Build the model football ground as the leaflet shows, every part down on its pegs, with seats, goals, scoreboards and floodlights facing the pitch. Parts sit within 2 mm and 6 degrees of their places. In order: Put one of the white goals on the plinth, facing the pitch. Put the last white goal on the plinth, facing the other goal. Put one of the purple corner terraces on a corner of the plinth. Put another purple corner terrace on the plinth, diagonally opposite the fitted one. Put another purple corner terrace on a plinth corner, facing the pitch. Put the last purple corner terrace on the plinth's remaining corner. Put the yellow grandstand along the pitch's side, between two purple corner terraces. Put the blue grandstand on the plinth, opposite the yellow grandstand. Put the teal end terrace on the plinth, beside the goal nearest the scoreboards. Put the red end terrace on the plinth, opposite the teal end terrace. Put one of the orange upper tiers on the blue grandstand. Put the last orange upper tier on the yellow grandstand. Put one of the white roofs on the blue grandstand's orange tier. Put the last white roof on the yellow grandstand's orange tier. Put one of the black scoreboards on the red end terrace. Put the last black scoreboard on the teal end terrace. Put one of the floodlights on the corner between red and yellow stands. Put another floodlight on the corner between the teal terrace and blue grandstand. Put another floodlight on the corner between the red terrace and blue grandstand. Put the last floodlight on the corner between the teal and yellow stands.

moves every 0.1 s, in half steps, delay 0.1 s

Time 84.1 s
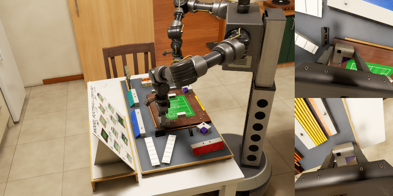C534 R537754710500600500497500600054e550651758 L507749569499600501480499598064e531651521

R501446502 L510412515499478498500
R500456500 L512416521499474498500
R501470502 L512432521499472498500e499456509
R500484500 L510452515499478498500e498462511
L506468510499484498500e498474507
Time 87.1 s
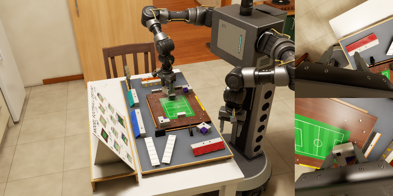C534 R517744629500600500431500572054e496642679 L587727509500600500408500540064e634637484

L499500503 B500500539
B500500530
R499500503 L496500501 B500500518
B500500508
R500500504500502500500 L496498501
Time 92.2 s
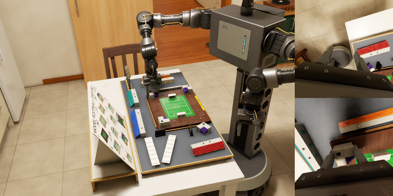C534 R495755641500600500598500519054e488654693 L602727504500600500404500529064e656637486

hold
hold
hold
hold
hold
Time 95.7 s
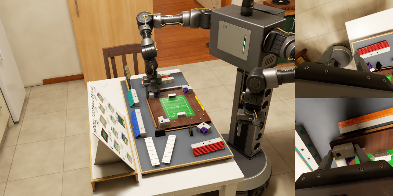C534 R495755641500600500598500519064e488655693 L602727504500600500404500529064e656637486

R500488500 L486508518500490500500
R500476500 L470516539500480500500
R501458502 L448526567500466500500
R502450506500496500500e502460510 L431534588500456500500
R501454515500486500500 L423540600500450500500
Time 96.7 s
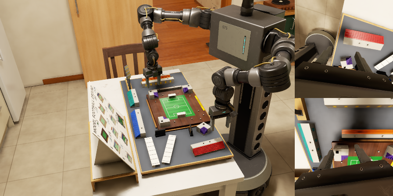C534 R497743649500600500588500547064e489646702 L576741537501600500404501470070e611645496

R514508572500430500500 L435536587500456500500
R516506569500430500500 L448530567500466500500
R516506569502430499500e523500566 L467526543501478502500
R516506569502428499500 L483520524501488502500
R515506567500430500500
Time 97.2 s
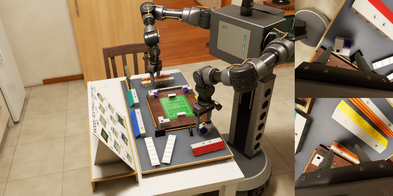C534 R500745667500600500545500590064e494647720 L561750557501600500420500440070e591654511

R514506565500432500500 L499502503
R512506560500440500500
R511506551500448500500
R507504536500462500500
R504502522500476500500
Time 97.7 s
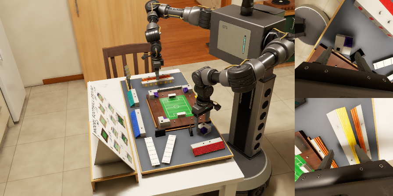C534 R503746683500600500491500600064e502650737 L560751558500600500421500439070e590656512

hold
hold
hold
hold
hold
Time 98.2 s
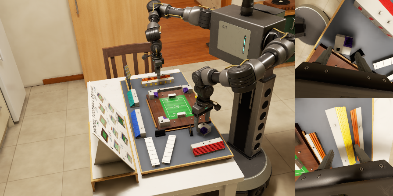C534 R503747686500600500480500598064e504651740 L560751558500600500421500439070e590656512

hold
hold
hold
hold
L502502499
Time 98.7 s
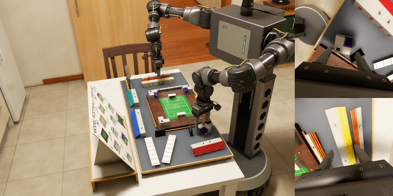C534 R503747686500600500480500598064e504651740 L560751558500600500421500439070e590656512

L503508501500498500500
L506518504
L506528504500498500500
L503536501
L502534499
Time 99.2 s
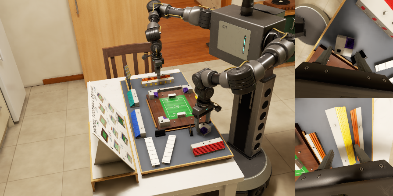C534 R503747686500600500480500598064e504651740 L561754559500600500421500438070e590658513

L500524500
L501512502
L500504500
hold
L500500500500500500460
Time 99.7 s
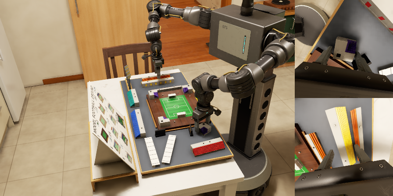C534 R503747685500600500480500598064e504651740 L561760559500600500422500438070e590663513

L500500500500500500460
L500500500500500500460
L500500500500500500460
L500500500500500500490
L502500499500500500490
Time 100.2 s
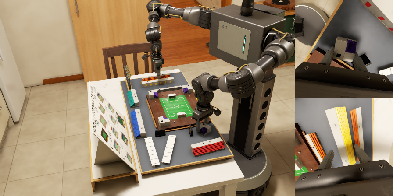C534 R503747686500600500480500598064e504651740 L561760559500600500422500438054e590663513

L502500499500500500490
hold
L500500500
hold
hold
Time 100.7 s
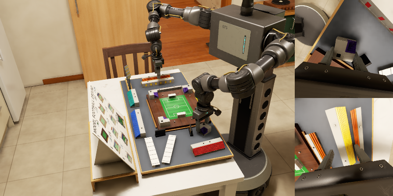C534 R503747686500600500480500598064e504651740 L561760559500600500422500438054e590663513

hold
L500490500e496484501
L500478500
L500458500
L501446502500506500500
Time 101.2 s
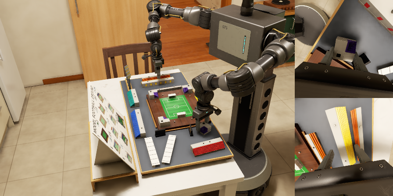C534 R503747685500600500480500598064e504651740 L561758559500600500422500438054e589660513

L503450507500522500500
L504464516500538500500
L506480521500556500500
L507492523500568500500
L508498527500574500500
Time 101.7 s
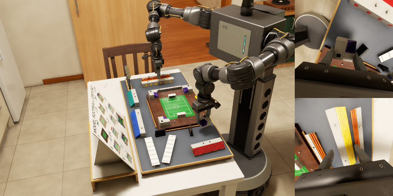C534 R503747685500600500480500598064e504651740 L561748561500600500409500459054e588652514

L508498527500574500500e483490522
L508498527500572500500e481488524
L506498528500574500500e481488524
L506498528500574500500
L508498527500576500500
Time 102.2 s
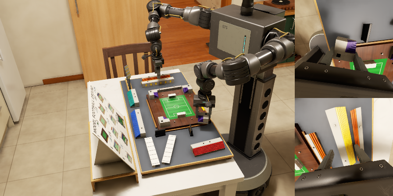C534 R503747685500600500480500598064e504651740 L563747568500600500403500522054e584650518

L508498527500574500500
L508498527500574500500
L508498527500574500500
L506500528500574500500e483488524
L506502526500570500500
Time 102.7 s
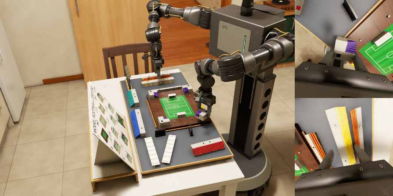C534 R503747685500600500480500598064e504651740 L565747575500600500437500578054e580649524

L506506521500564500500
L506514515500546500500
L504520509500526500500
hold
hold
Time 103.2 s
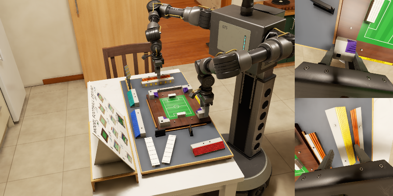C534 R503747686500600500480500598064e504651740 L566750580501600500479500598054e577649529

L500500500
hold
hold
hold
L502500499500502500500
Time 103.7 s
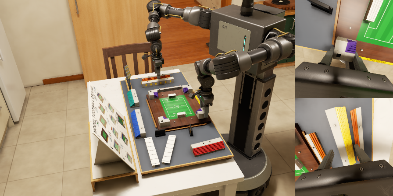C534 R503747686500600500480500598064e504651740 L566750580500600500480500598054e577650529

hold
hold
L500498500
hold
hold
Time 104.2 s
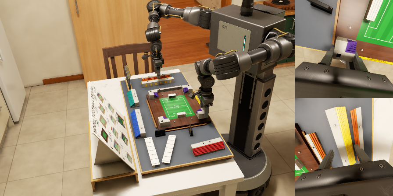C534 R503747686500600500480500598064e504651740 L566750580500600500481500598054e577650529

hold
hold
hold
hold
hold
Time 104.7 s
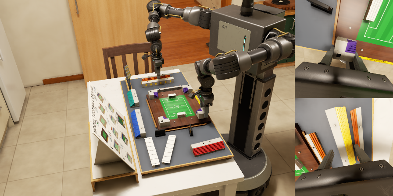C534 R503747686500600500480500598064e504651740 L566750580500600500481500598054e577650529

L501502502
L503504503501498502500
L504508505
L506508504
L503510501
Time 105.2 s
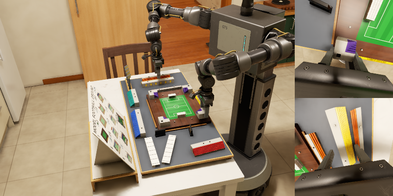C534 R503747686500600500480500598064e504651740 L567751581500600500480500598054e577651529

L500510500
L500510500
L500510500
L500510500
L500508500
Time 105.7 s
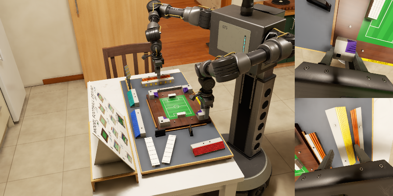C534 R503747686500600500480500598064e504651740 L567754581500600500480500598054e576653529

hold
hold
hold
hold
hold
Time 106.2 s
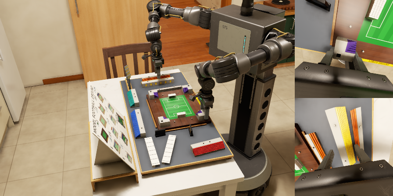C534 R503747686500600500480500598064e504651740 L567755581500600500480500598054e576654529

hold
hold
hold
hold
hold
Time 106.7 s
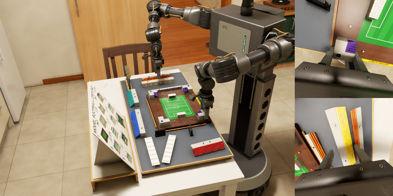C534 R503747686500600500480500598064e504651740 L567755581500600500480500598054e576654529

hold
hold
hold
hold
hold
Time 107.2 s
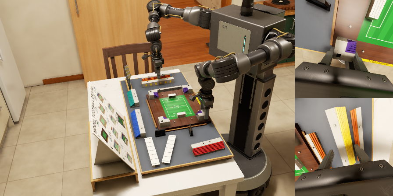C534 R503747686500600500480500598064e504651740 L567755581500600500480500598054e576654529

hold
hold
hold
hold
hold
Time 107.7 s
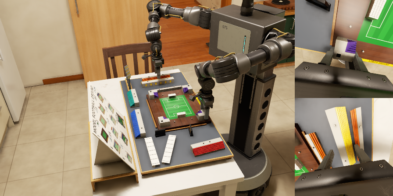C534 R503747686500600500480500598064e504651740 L567755581500600500480500598054e576654529

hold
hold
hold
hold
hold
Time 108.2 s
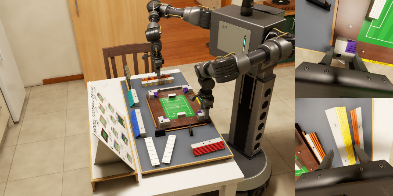C534 R503747686500600500480500598064e504651740 L567755581500600500480500598054e576654529

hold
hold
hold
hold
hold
